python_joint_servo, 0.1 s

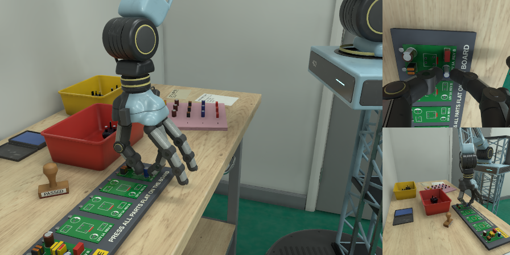R joints 0 47 33 107 -35 39 -109, 627 275 49, -5 2 -100, -95 31 6, 8, tips 0 -17 176, 30 100 173, 0 15 178, -30 100 173. Torso joints 562. Camera 507 962 431, 2 -92 -39, -100 -2 0
arm.servo_j([0.008, 0.821, 0.581, 1.868, -0.612, 0.681, -1.897])
arm.gripper.move(0.008)
arm.move_thumb(0.000, -0.017, 0.176)
arm.move_index(0.030, 0.100, 0.173)
arm.move_middle(0.000, 0.015, 0.178)
arm.move_ring(-0.030, 0.100, 0.173)
torso.move(0.562)

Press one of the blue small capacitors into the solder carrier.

arm.servo_j([0.006, 0.822, 0.579, 1.869, -0.615, 0.676, -1.894])
arm.gripper.move(0.000)
arm.move_thumb(0.000, -0.012, 0.174)
arm.move_middle(0.000, 0.009, 0.176)
